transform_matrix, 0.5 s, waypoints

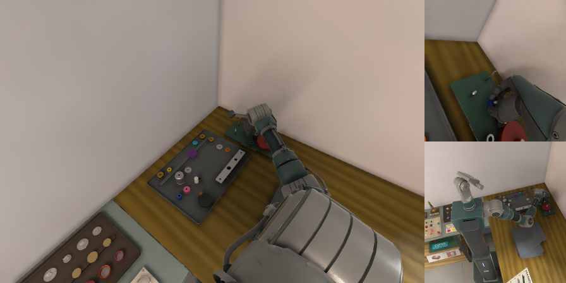R 438 -640 36, 1 0 -100, 60 -80 1, 10, tips 14 32 125, 24 58 125, 6 57 125, -10 42 58, -21 41 52. Base. Head -46 48. Camera 107 -63 683, 47 -48 -75, -72 -70 0
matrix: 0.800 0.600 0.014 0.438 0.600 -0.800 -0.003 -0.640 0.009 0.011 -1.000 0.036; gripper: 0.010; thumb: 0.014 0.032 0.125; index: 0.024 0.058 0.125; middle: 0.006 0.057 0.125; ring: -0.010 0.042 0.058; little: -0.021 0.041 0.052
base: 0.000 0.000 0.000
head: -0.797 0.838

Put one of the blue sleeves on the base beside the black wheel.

matrix: 0.800 0.599 0.014 0.437 0.600 -0.800 -0.004 -0.640 0.009 0.012 -1.000 0.036; gripper: 0.016; thumb: 0.014 0.029 0.125; index: 0.024 0.062 0.126; middle: 0.006 0.060 0.125; ring: -0.010 0.042 0.057
